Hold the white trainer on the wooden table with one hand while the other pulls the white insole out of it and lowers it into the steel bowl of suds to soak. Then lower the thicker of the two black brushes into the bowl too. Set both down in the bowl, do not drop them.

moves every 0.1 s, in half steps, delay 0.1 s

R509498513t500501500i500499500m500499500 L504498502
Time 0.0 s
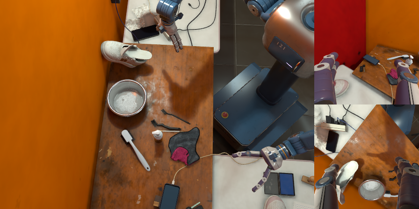C569 R502819455501600504567502426126t500425646i512574647m488574647e550737520 L577813299414529457457504590126t500575645i512426647m488426647e664722332

R511500520504494496500t500503501i500498501m500498501
R508506517510482499500t500512504i500491503m500491503 L507498502
R505510514516474502500t500505502i500496501m500496501
R505510514517470503500t500511503i500491502m500491502
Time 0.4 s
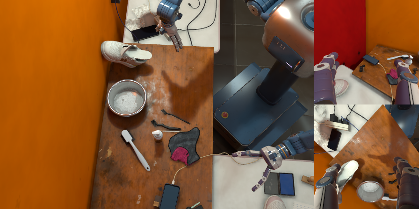C569 R501820457500599511576507435118t500433648i512568649m488568649e549732515 L578813299414529457457505590126t500575645i512426647m488426647e664722332

R505510511514470503500t500495498i500504499m500504499
R504510513514470503500t500503500i500498500m500498500
R500512514516470502500t500494497i500504498m500504498
R498512513516470502500t500503500i500497500m500497500
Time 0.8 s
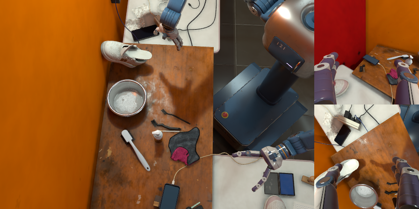C569 R500823457494597522588516456116t500434648i512567648m488567648e548727506 L578813299414529457457505590126t500575645i512426647m488426647e664722332

R498510510517470503500t500494498i500504498m500504498
R498510510515470505500
R497510511515470505500
R494512511515470505500t500498499
